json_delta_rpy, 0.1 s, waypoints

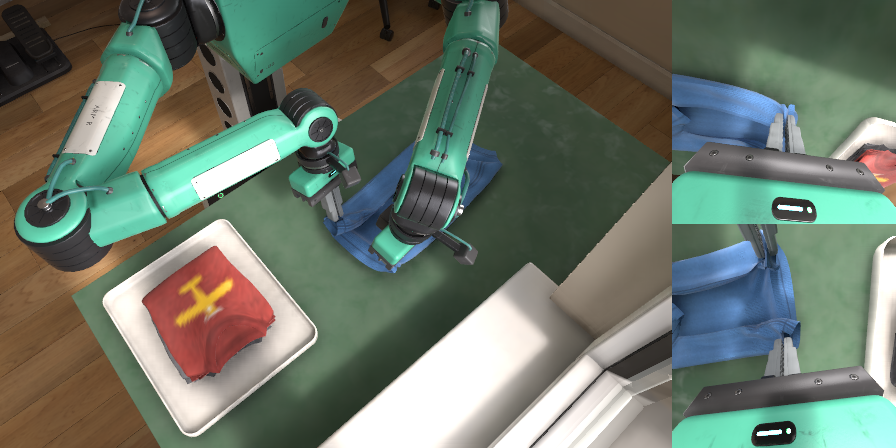R 472 -215 58, 27 -3 -96, 5 -100 5, 2. L 603 -208 59, -17 -7 -98, 5 -100 7, 5. Base. Camera 834 -524 846, -38 32 -87, 69 72 -3

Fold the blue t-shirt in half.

{"right": {"position": {"x": -0.8, "y": 13.7, "z": 17.6}, "rotation": {"roll": 0.3, "pitch": 0.2, "yaw": -0.1}, "grip": 0.00}, "left": {"position": {"x": -0.8, "y": 13.9, "z": 18.5}, "rotation": {"roll": -2.7, "pitch": -0.1, "yaw": 0.0}, "grip": 0.06}}
